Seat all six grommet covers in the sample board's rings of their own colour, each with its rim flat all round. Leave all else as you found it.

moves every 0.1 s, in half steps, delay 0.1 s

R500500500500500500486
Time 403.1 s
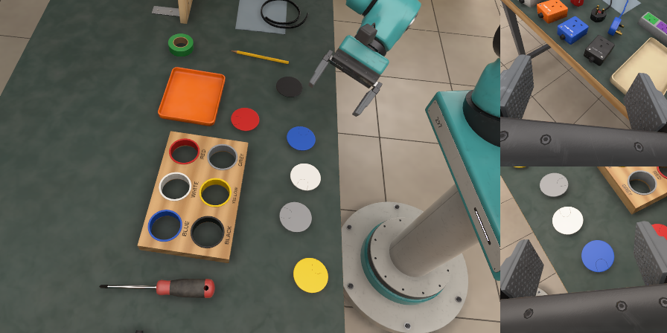C560 R550648378448551431415482550094 L587636232423531444440497580094

R496506499502508490500
R488514498504518474500
R484516497505524468500
R484516499507526473500
R488514500506526477500
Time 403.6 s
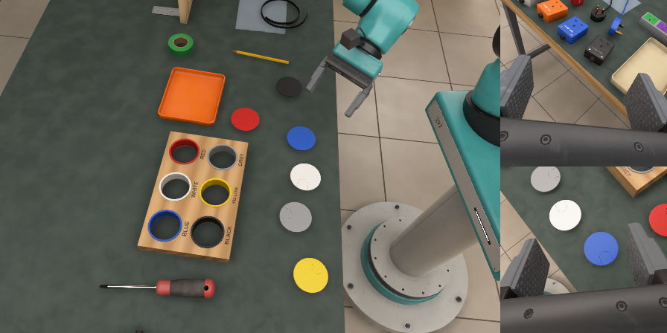C560 R548650378449562440421495561080 L587636232423531444440497580094

R488514498506524479500
R490514498506524479500
R492514499505522481500
R496510499504516487500
R494506501503512492500
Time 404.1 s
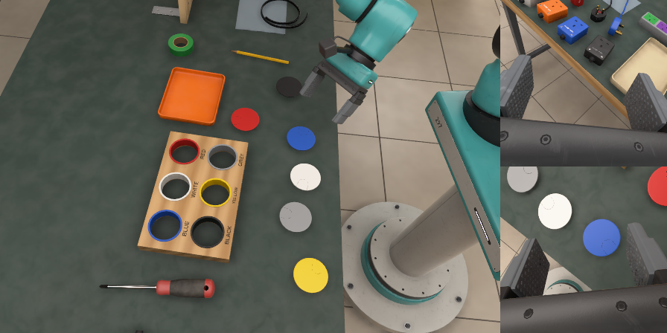C560 R545654377451574454436505577080 L587636232423531444440497580094

R490502500503512496500
R492504501503514496500
R494506499503514496500
R496506499502514498500
R496504499503514496500
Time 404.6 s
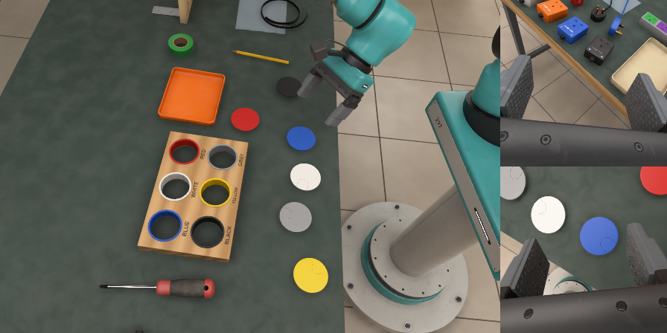C560 R543656378450578462446507584080 L587636232423531444440497580094

R496504499505512495500
R496506501503512494500
R496506499503512494500
R496506501503512494500
R494508501503516494500
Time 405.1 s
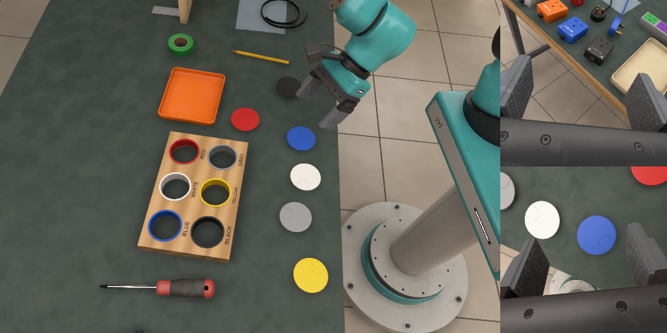C560 R542657378450581470457506590080 L587636232423531444440497580094

R490514500505530495500
R486520500509546493500
R484524501511552494500
R484526501509544495500
R486524500507532497500
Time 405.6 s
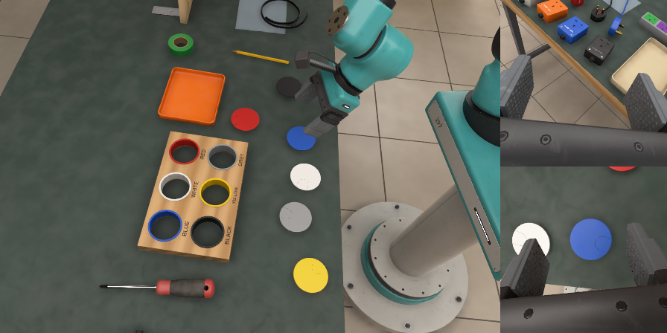C560 R539662378448585493491502600080 L587636232423531444440497580094

R492514501
hold
hold
R500504500
R498524500500502500500
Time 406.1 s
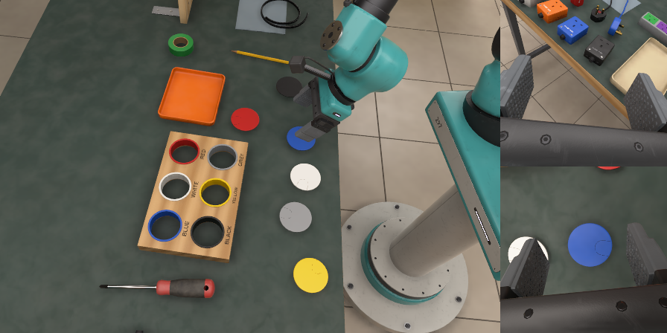C560 R537665378448586500501500600080 L587636232423531444440497580094

R496544499
R496556501
R498558502500500502500
R500544500
R500528498
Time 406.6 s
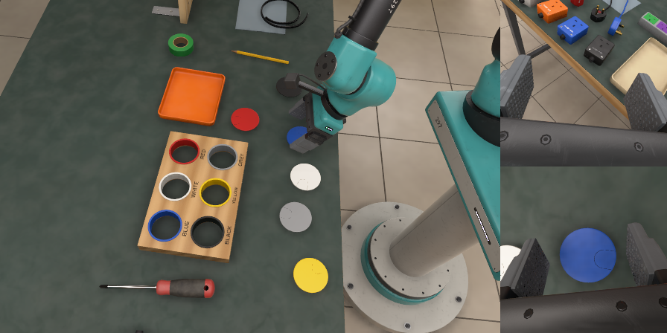C560 R536677378448585500501500600080 L587636232423531444440497580094

R500514500
hold
hold
R500500500500500500474
hold
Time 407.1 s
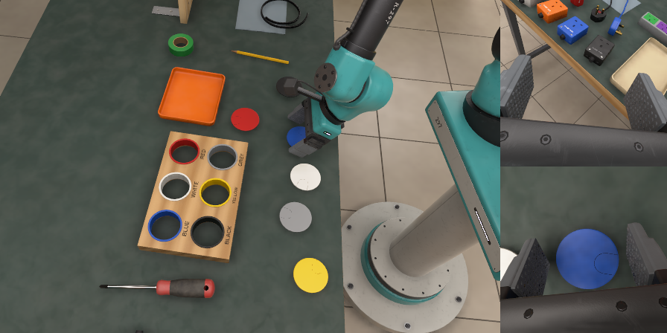C560 R536680378448585500501500600080 L587636232423531444440497580094

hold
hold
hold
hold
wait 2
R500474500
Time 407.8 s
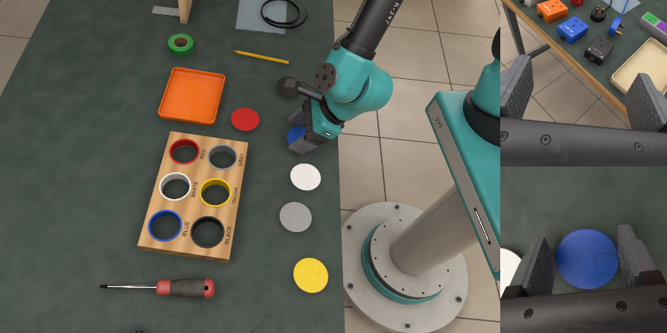C560 R536680378448585500501500600064 L587636232423531444440497580094

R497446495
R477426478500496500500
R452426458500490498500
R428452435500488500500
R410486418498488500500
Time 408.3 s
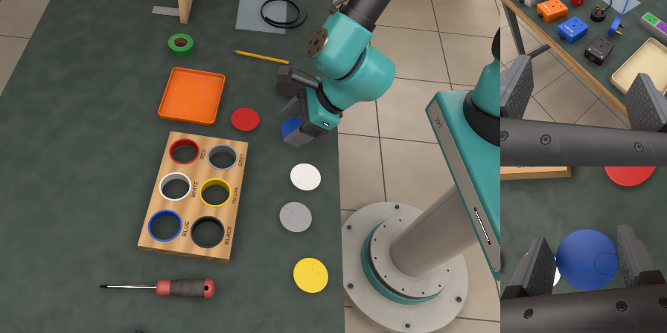C560 R529665372448586499497500600064 L587636232423531444440497580094

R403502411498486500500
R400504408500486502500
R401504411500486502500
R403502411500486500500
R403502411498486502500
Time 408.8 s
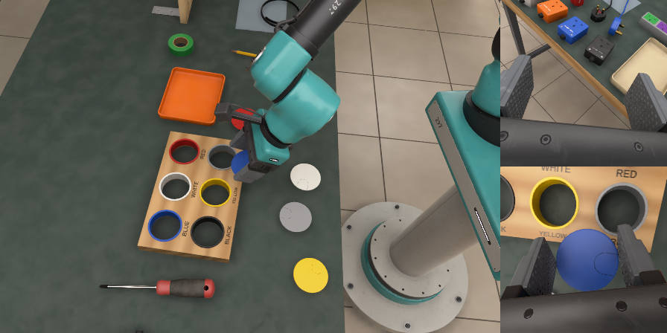C560 R503664348449586493485499599064 L587636232423531444440497580094

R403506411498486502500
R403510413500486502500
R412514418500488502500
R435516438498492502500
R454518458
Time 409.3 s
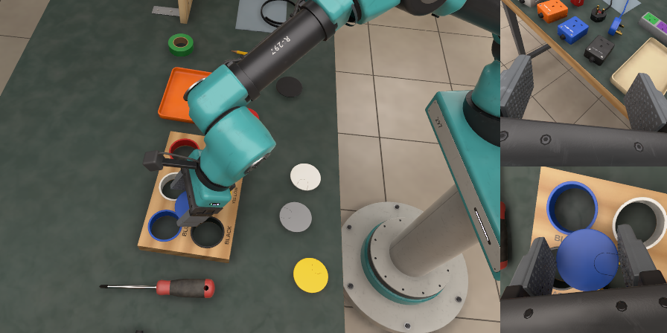C560 R478666325451586487474500596064 L587636232423531444440497580094

R477510482
hold
hold
R500502500
hold
R500500500499500506500
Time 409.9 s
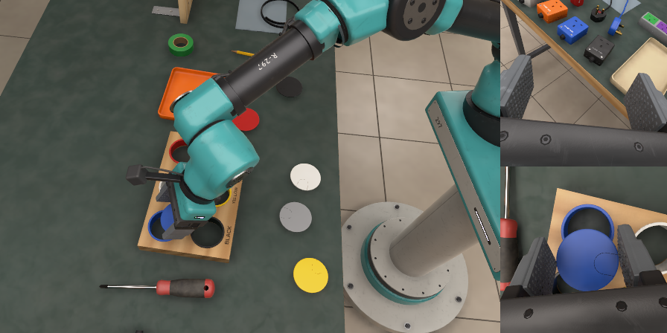C560 R474668322450586486473500596064 L587636232423531444440497580094

R500500502498500512500
R502498502497500520500
R501496504494502523500
R502498502495500519500
R502498502496500512500
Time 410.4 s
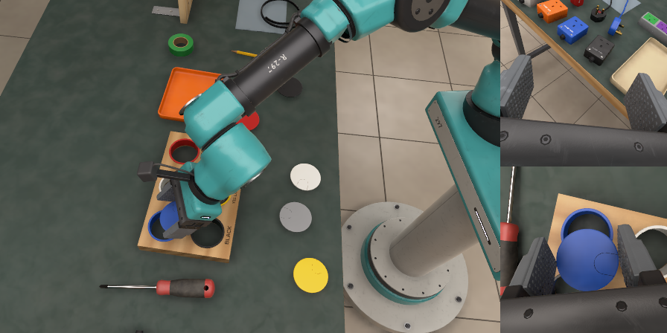C560 R474668322439578484473500596064 L587636232423531444440497580094

R502498500499500506500
R500500500500500502500
R500502498
hold
R498500500
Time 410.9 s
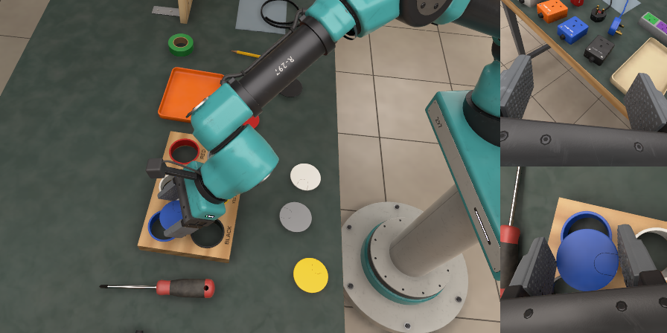C560 R474668322435574482473500596064 L587636232423531444440497580094

R488504496
R479510494
R475514494
R475512494
R483514495
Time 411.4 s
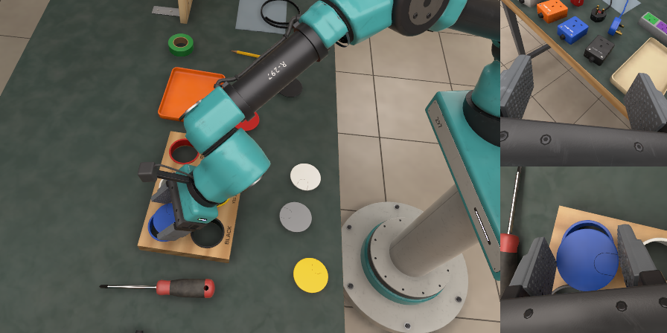C560 R471669321435574482473500596064 L587636232423531444440497580094

R490514498
R496514499
R498512500
hold
R500502500
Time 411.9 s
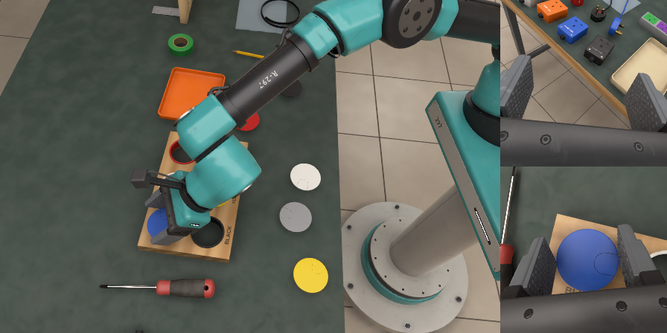C560 R468673321435574482473500596064 L587636232423531444440497580094

hold
hold
R500500500500500500510
hold
hold
hold
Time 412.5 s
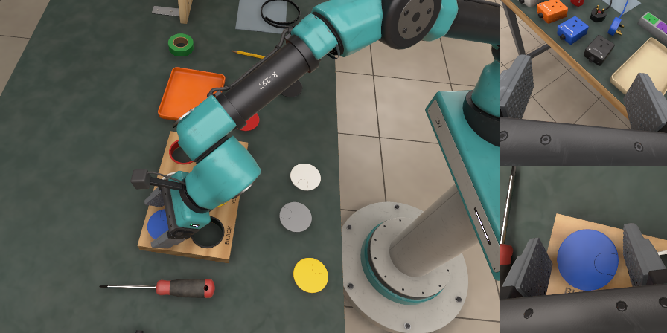C560 R468673321435574482473500596074 L587636232423531444440497580094

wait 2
R510476502
R525452506500500498506
R561446510501496494500
R597462514504494488500
R621478514505492485500
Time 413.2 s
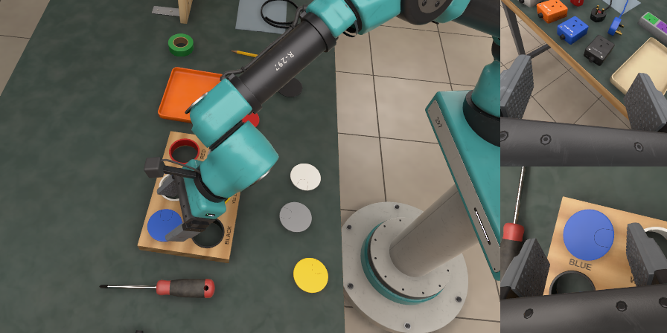C560 R478664322437576481471500596080 L587636232423531444440497580094

R631498516505492483500
R637506517505492483500
R635508516507492483500
R631516516507492483500
R619524514505492485500
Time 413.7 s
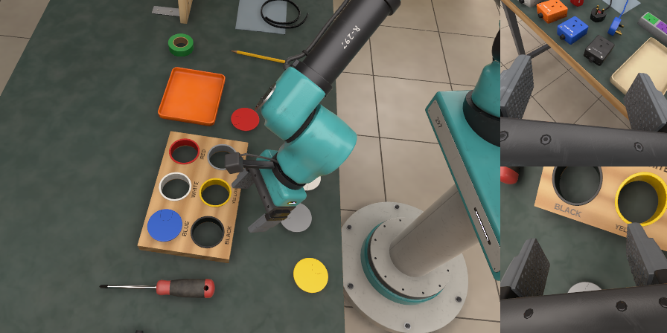C560 R513664326450585481465500594080 L587636232423531444440497580094

R591528511504494488500
R558524508
R530518503
R510506500500500498500
R502502500
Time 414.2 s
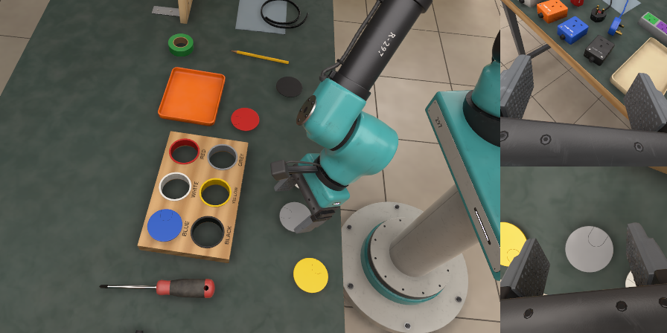C560 R531669328456588481462500592080 L587636232423531444440497580094

hold
R500504500
R500518500
R502532500
R502542500
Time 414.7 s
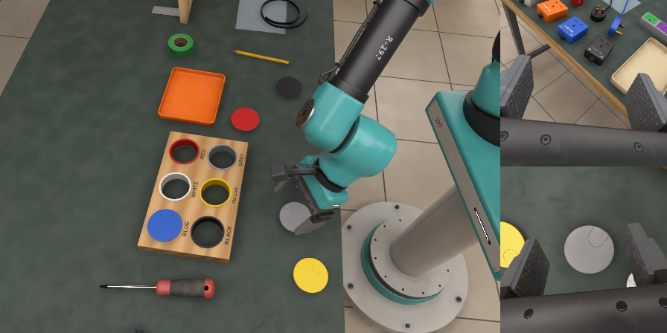C560 R531672329457588481461501592080 L587636232423531444440497580094

R502540502
R500532502502500500500
R500520500
hold
R500502500
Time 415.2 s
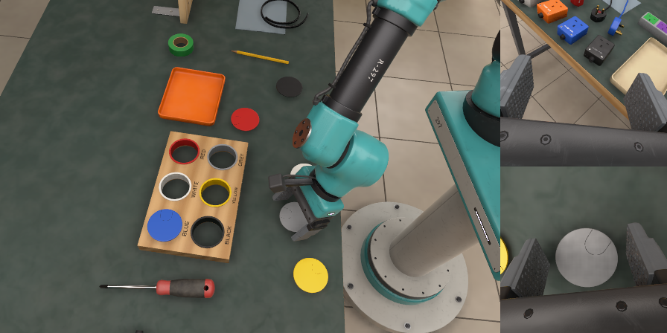C560 R531680329457588482461500592080 L587636232423531444440497580094

R500500500
R500500500500500500474
hold
hold
hold
hold
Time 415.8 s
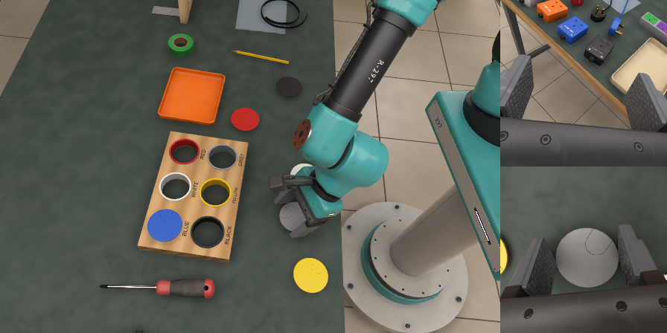C560 R531680329457588482461500592064 L587636232423531444440497580094

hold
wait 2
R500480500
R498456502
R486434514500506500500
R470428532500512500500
